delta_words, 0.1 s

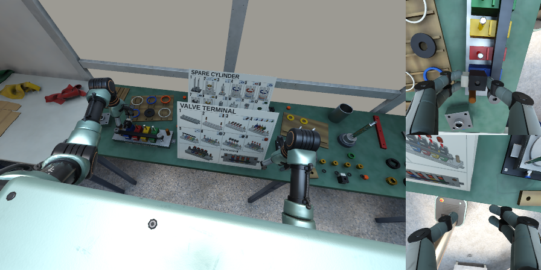R 297 665 233, 0 100 0, 100 0 7, 56, tips 0 -37 145, 12 36 146, -12 36 147. L -387 689 481, 1 100 -1, -15 -1 -99, 39, tips 0 28 145, 12 -28 146, -12 -28 146. Base. Camera 788, 0 86 51, 100 0 0

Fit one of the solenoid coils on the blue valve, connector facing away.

R right 0 open 1t500500500i500500500m500500499 L down 13 near 1 tipaway 0 close 15t500487496i500511497m500510497 B500500500
